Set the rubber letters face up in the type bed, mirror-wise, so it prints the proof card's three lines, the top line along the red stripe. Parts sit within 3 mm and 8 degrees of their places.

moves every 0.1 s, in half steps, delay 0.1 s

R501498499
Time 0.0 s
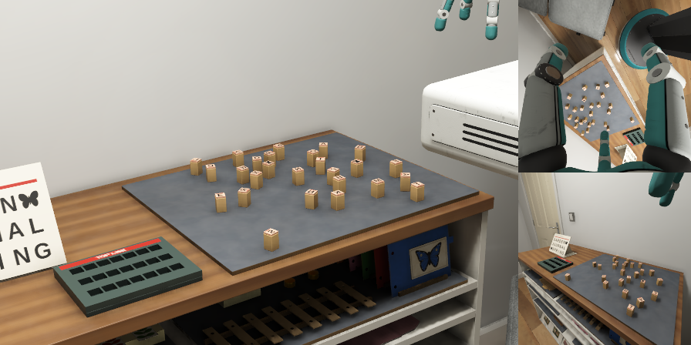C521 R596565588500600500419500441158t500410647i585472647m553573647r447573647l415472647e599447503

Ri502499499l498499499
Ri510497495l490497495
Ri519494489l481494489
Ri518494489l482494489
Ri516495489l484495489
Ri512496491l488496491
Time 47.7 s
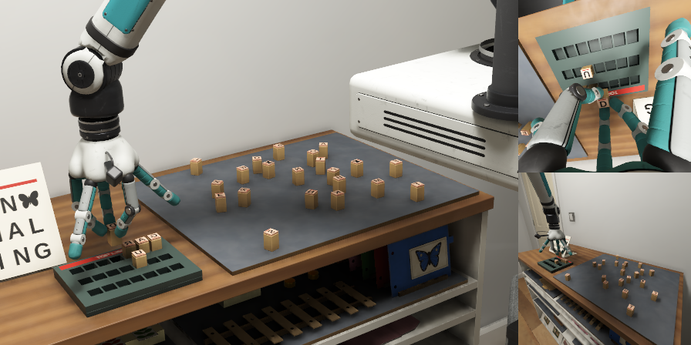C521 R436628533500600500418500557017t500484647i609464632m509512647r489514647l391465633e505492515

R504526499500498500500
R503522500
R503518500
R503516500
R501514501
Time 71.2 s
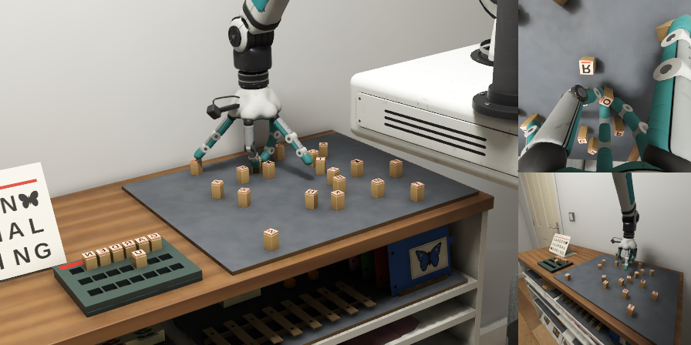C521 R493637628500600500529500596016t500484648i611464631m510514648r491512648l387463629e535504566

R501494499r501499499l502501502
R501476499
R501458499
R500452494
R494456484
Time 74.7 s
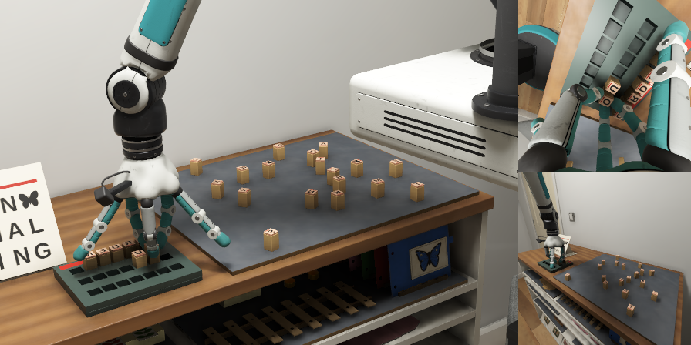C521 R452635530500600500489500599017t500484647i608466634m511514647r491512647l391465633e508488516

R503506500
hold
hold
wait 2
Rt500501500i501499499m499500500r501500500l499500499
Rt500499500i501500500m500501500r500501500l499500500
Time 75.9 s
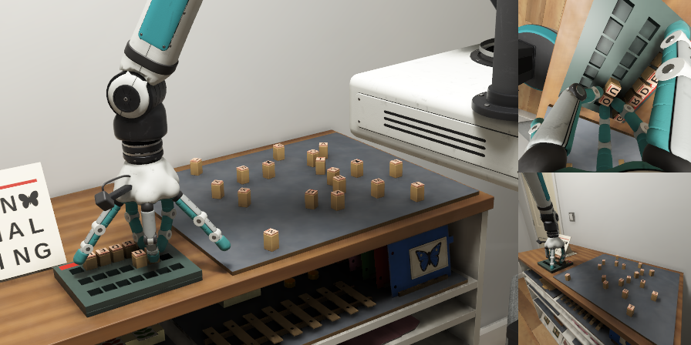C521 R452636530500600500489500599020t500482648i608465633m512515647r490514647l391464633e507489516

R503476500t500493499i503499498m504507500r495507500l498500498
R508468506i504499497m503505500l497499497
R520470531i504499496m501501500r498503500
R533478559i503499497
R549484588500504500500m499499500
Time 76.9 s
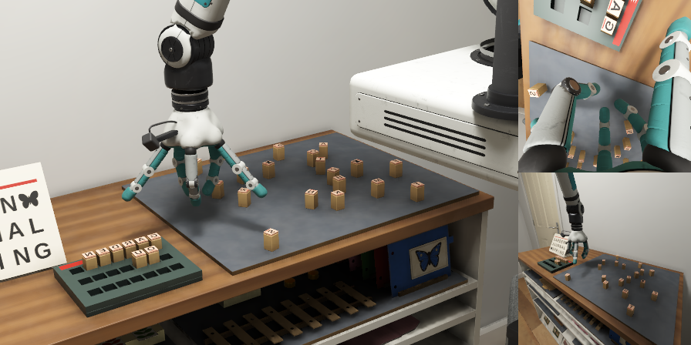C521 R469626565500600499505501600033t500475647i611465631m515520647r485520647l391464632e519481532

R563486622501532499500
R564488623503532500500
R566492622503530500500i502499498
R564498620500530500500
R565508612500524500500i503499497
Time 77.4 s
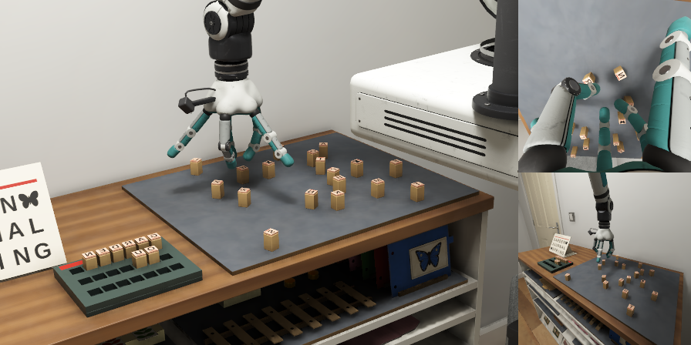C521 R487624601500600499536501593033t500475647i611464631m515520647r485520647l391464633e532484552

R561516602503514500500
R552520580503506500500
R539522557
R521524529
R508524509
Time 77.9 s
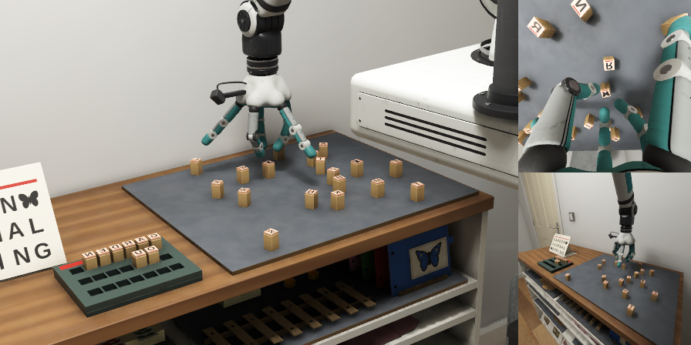C521 R498630620500600500542500591033t500475647i611464631m515520647r485520647l391464633e538493562

R501514499
hold
R501498499500500500500
hold
hold
R501510499500498500500t500502500i501499498m499499500r502498500
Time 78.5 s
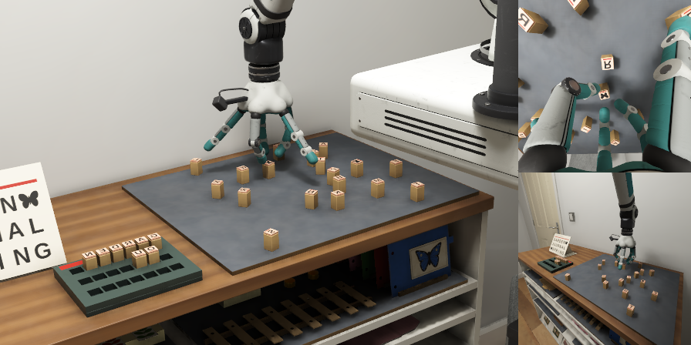C521 R498632621500600500542500591033t500475647i611464631m515520647r485520647l391464633e537494563

R501520499500496500500t500505500m497496500r504495500
R501522499
R501516501t500505500m497496500r504495499
R503510500t500505500m497496500r504495499
Rt500505500m497496500r503495500
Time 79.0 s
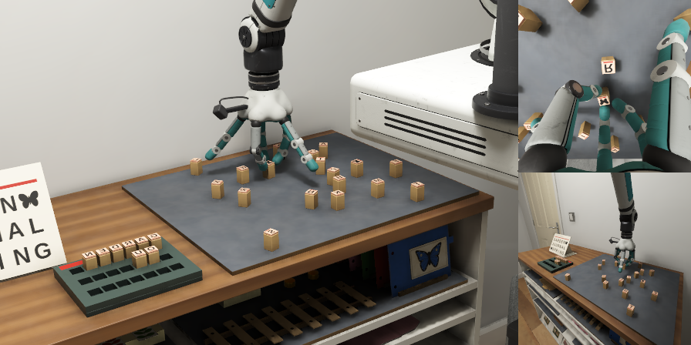C521 R498636621500600500540500591023t500480647i609465633m512516647r489515647l391464633e536497564

Rt500505500m497496500r503496500
Rt500500499m496495500r500500499
Rt500502499i504499497m499499499r501498499l497499497
Ri503499497r501498498l498499498
R501498499t500502499
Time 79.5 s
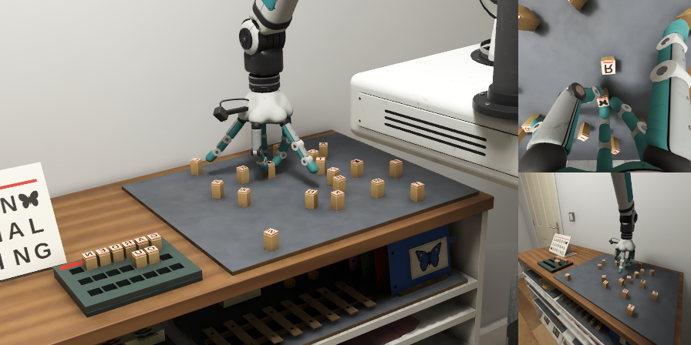C521 R498637621500600500540500591017t500483647i610464632m509512647r491513647l391464633e536498564

Ri501500499
R501498499i499501501r501498499l498500498
R501498499
hold
R501498499
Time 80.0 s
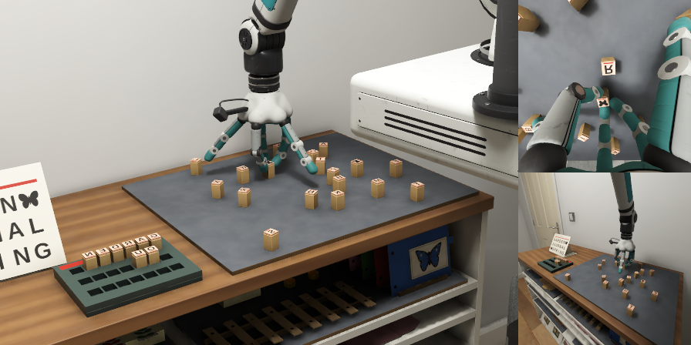C521 R498637620500600500540500591017t500483647i610465632m510513647r491513647l393465634e536498564

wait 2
R501476499
R501454499
R499448493
R492458483
R472470458500496500500
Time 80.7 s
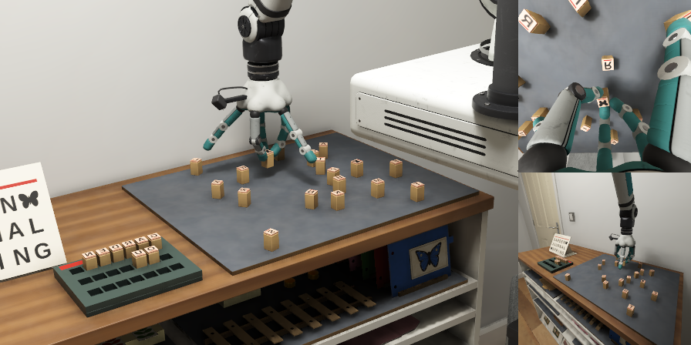C521 R497630620500600500540500591017t500483647i610465632m510513647r491513647l393465635e537493562

R450478431500490500500
R432480408500474500500
R422480395500458500500
R417482389500448500500
R417484389499442501500
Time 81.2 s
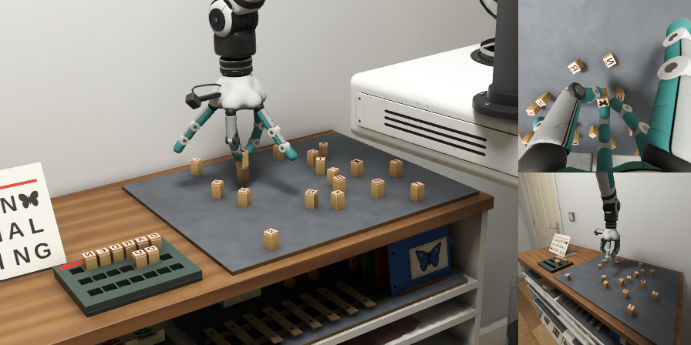C521 R483624601500600501523499597017t500483647i610465632m510513647r491513647l393465635e530485551

R417486392497440500500
R417488392499440499500
R414490392500440500500
R414492392499442501500
R415496393499442501500
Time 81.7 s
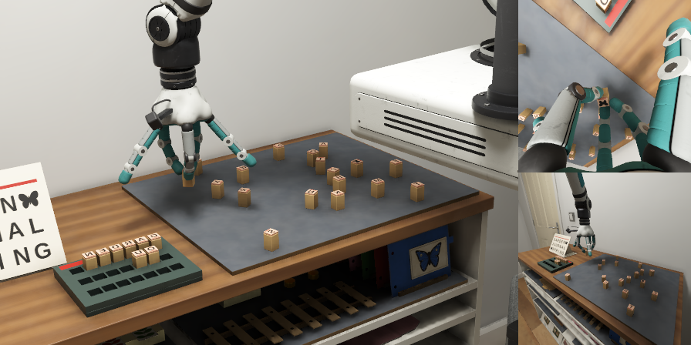C521 R460620571501600501469499595017t500483647i610465632m510513647r491513647l393465635e519483534

R415498393499440501500
R412500393499442501500
R412504393499446501500
R418510399499462501500
R425512406499478501500
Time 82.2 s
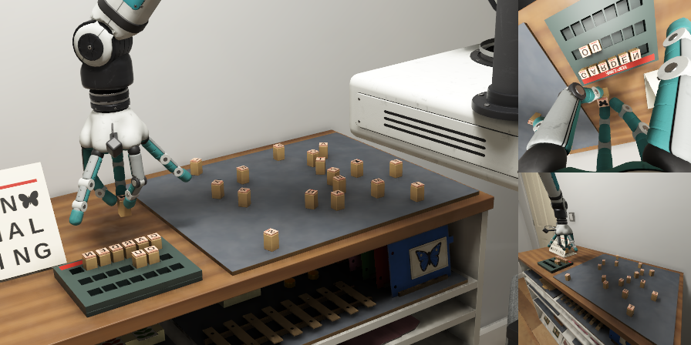C521 R436621542500600500424500566017t500483647i610465632m510513647r491513647l393465635e508489519

R439514425
R457514444
R479518471
R493520490
R501514499
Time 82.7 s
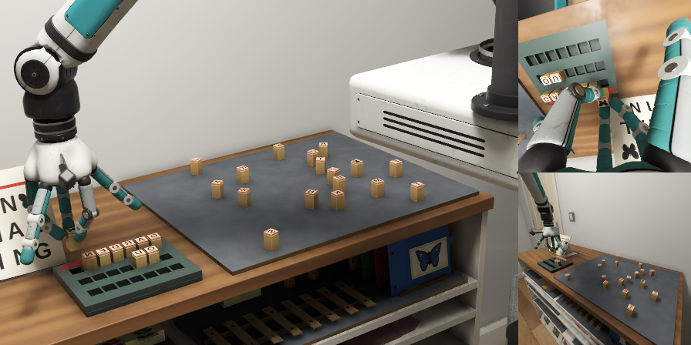C521 R422625524500600500418500558017t500483647i610465632m510513647r491513647l393465635e501499510

hold
hold
hold
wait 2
R504496502
hold
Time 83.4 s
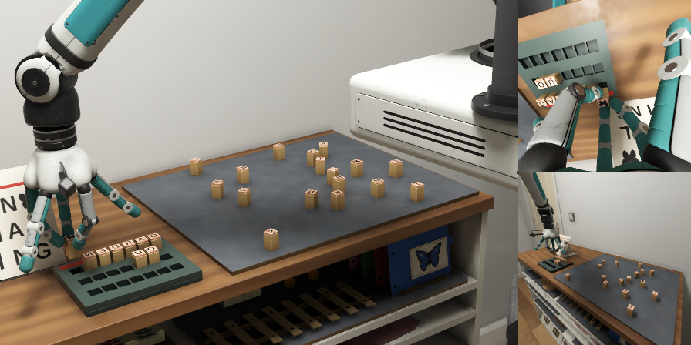C521 R422628524500600500419500558017t500483647i610465632m510513647r491513647l393465635e500500510

hold
hold
R504512502500498500500
R504524502500496500500
R504526502
R501520501
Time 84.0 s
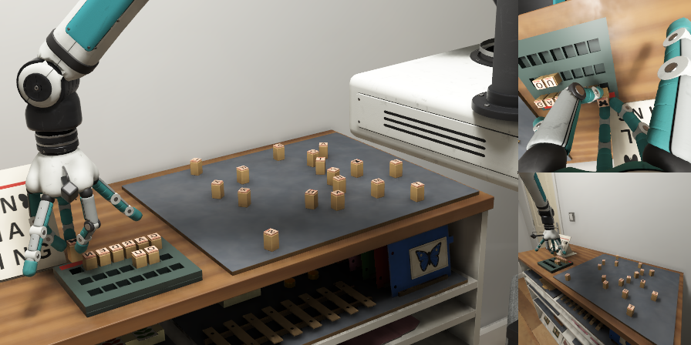C521 R422631524500600500418500557017t500483647i610465632m510513647r491513647l393465635e499503511

R503518500
R503516500
R503514500
R503514500
hold
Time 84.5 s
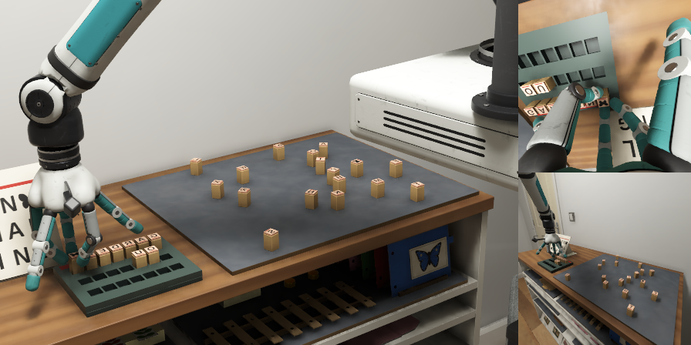C521 R422636524500600500418500557017t500483647i610465632m510513647r491513647l393465635e498507511

R501500499
hold
hold
Rl497499497
Rt500501500r500499500l499500499
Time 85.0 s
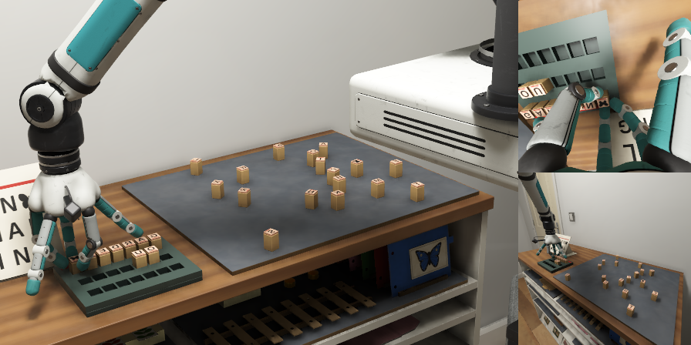C521 R422637524500600500418500557017t500483647i610465632m510513647r491513647l393465635e498507511

R504496499t500499500r500501500l499500500
Rm501501500
R503496500t500499500r499501500
R503494500t500498500m501502500r499501500l500499500
R503490500t500497500m502503500r498503500l499500500
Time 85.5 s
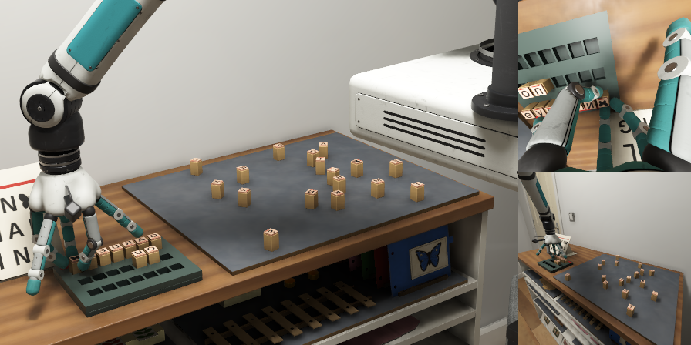C521 R422637524500600500418500557019t500482647i610465632m510513647r490514647l393466635e498507511

R503486500t500494500i501500499m504506500r496506500l498499499
R503476500i502499498l497499497
R507468502r497504500l496498496
R523470514i502499498l496498496
R545478532l497499497
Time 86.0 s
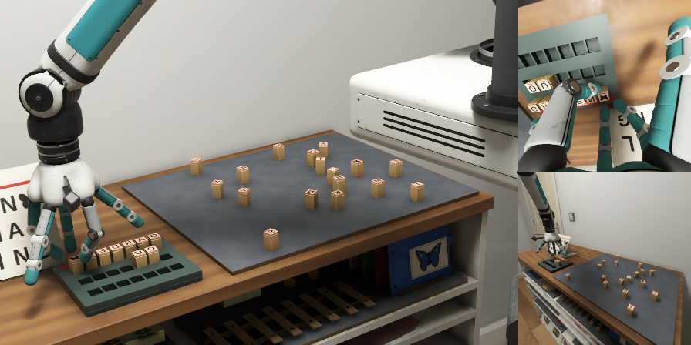C521 R423632525500600500418500557032t500476647i611464630m514519647r486520647l390464632e500501512

R571484554
R591484569500498500500
R602484578500496500500
R606486579500494500500
R604488581501490499500
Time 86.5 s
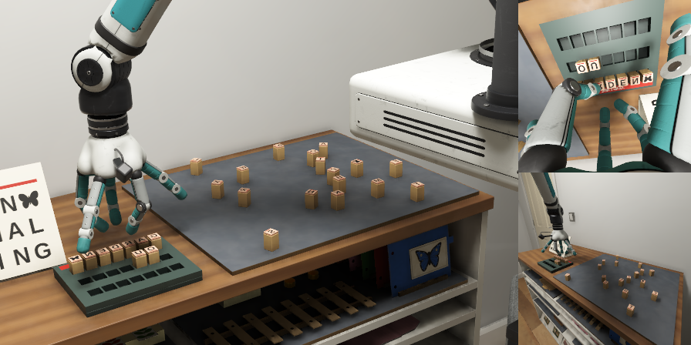C521 R444628542499600500416500555033t500475647i612464629m514520647r486520647l388464629e510487522

R603488582501488499500
R601488583501488499500
R603490582500490500500
R603492582500490500500
R603492582501490499500
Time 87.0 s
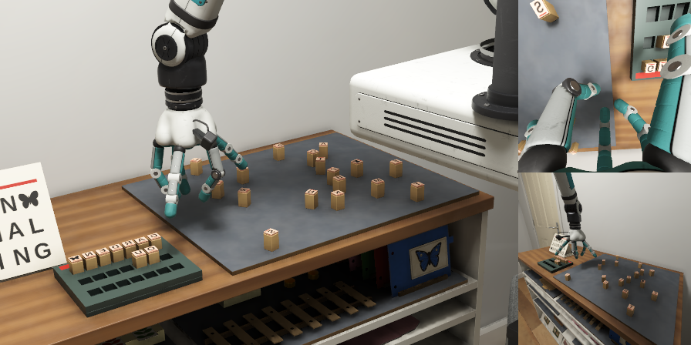C521 R468625562499600500412499547033t500475647i612464629m514520647r486520647l388464629e520480532

R603492582501488499500
R604496581500488497500
R606498579501490499500
R607500578501490499500
R607502575501490499500
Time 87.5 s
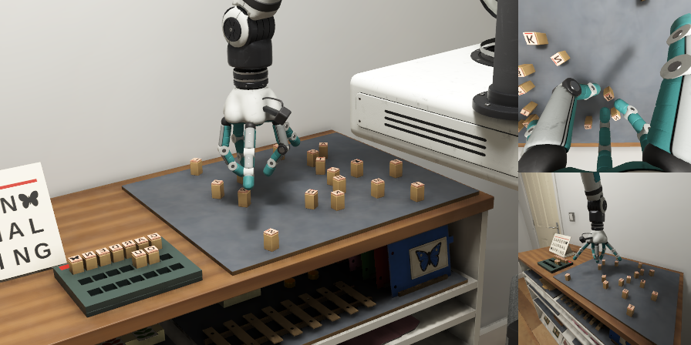C521 R497625587499600500407499537033t500475647i612464629m514520647r486520647l388464629e537476548

R607506572501492499500
R603510565
R595512556500498500500
R576514544
R555514531501500499500
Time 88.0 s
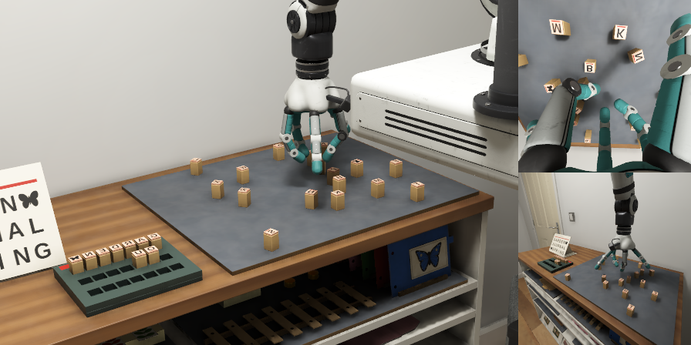C521 R524627604499600499405499532033t500475647i612464629m514520647r486520647l388464629e550478559

R529518514
R511520503
R501514499
hold
hold
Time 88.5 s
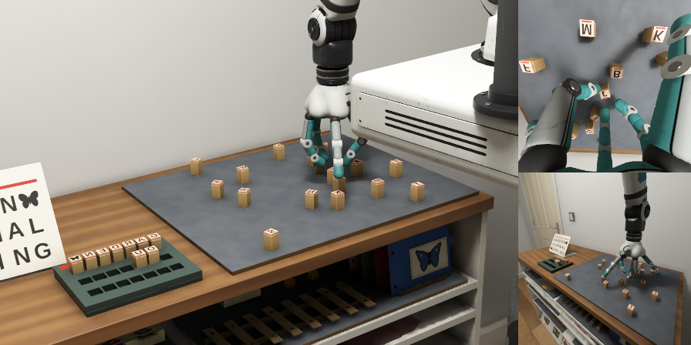C521 R529632608500600500405500532033t500475647i612464629m514520647r486520647l388464629e551481561

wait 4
R500498497
hold
hold
hold
R504510499t500504500m498497500r502496500
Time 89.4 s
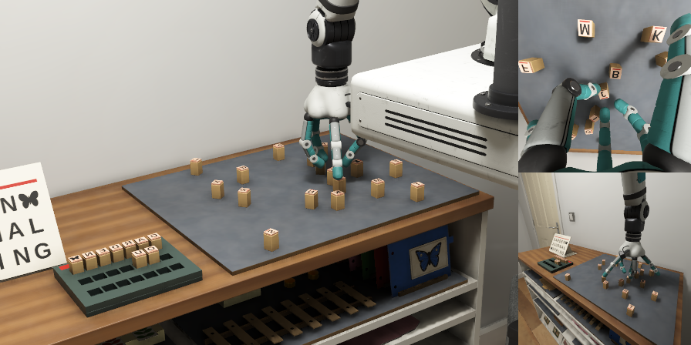C521 R529632607500600500405500532033t500475647i612464629m514520647r486520647l388464629e551480561

R504522499500498500500t500506500m497496500r503495500
R503526500m497496500
R500518500t500506500m497496500r504495500
R501510499t500506500m497496500r504495500
Rt500506500m497496500r504495500
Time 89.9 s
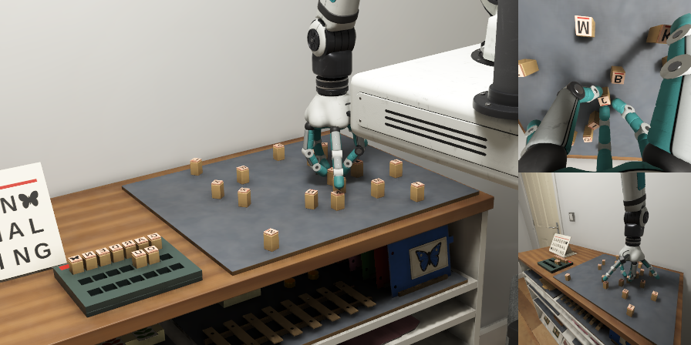C521 R529637607500600500405500531020t500483647i612464629m511515647r489515647l388464629e550484564

Rt500501500m497495500r501498499
Rt500502498i499500501m499499499r502497498l500500501
Ri498500502l502500502
Rl503501502
R501494499i498501502l502501502
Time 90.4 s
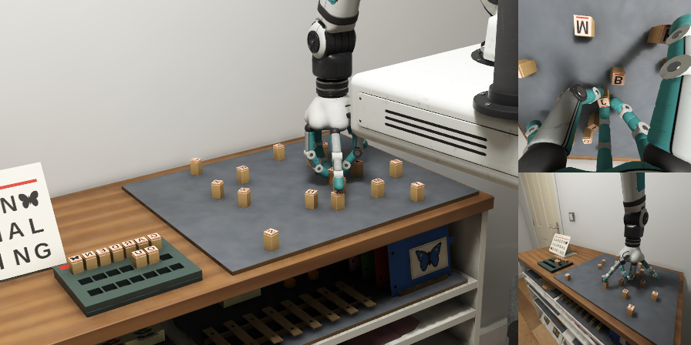C521 R529637607500600500405500531017t500484647i612464630m510513647r490514648l387463629e550484564

R503478497
R501460499
R500452497
R492454491500498500500
R471460475500488500500
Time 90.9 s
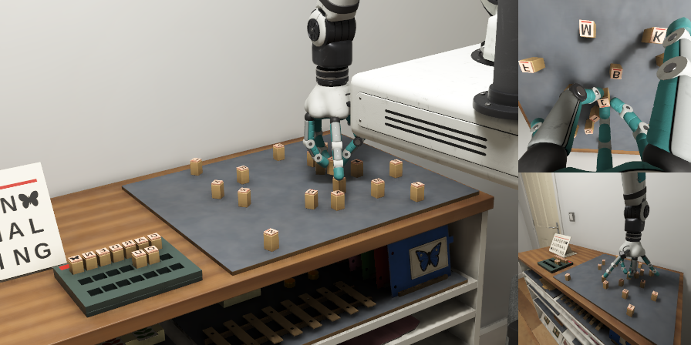C521 R529629607500600500405500531017t500484647i610465632m510514647r490514648l390465632e551478559

R451464458500474500500
R438468448500456500500
R437470446500438500500
R439472445500428500500
R440474447499426501500
